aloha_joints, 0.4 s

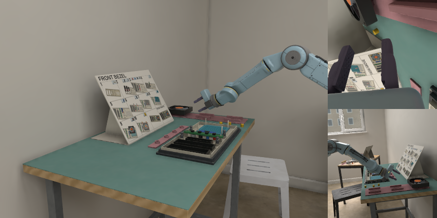R joints 13 52 1 76 -30 -7 -59, 829 -152 59, 84 -11 -53, -53 8 -84, 41. Torso joints 418. Base. Camera 363 1166 352, 45 -87 -21, -89 -46 0
[0.219, 0.903, 0.015, 1.330, -0.520, -0.130, -1.033, 0.57, 0.418, 0.000, 0.000, 0.000]

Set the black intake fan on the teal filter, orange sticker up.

[0.278, 1.114, 0.098, 0.956, -0.601, 0.043, -1.077, 0.57, 0.418, 0.000, 0.000, 0.000]
